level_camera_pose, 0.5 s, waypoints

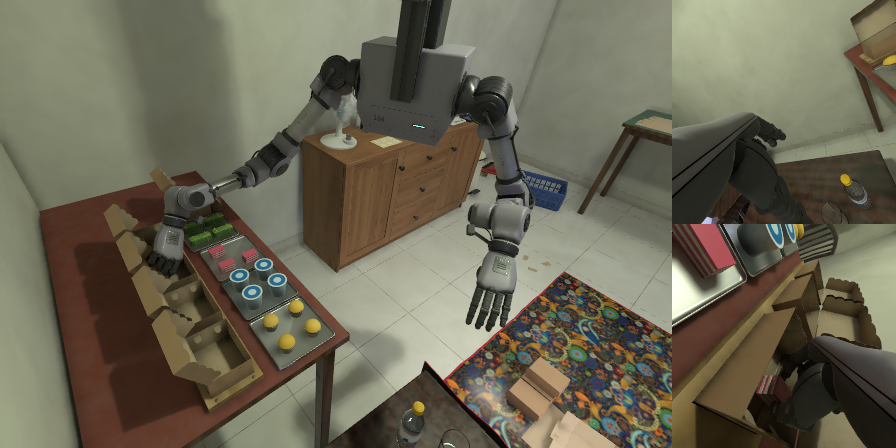R -483 732 730, -56 80 -21, 47 10 -88, 11, tips 15 29 124, 22 66 125, 5 44 70, -11 41 62, -27 38 57. L 364 626 539, -8 98 -16, 43 18 89, 96, tips 15 12 123, 26 -105 124, 5 -106 125, -16 -106 122, -40 -102 103. Base. Camera 1583, 3 59 81, 100 -5 0
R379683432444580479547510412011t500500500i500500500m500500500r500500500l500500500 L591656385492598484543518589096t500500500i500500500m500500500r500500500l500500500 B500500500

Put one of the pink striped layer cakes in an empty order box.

R379687432444580479547510412012t500499500i500501500 L591657385
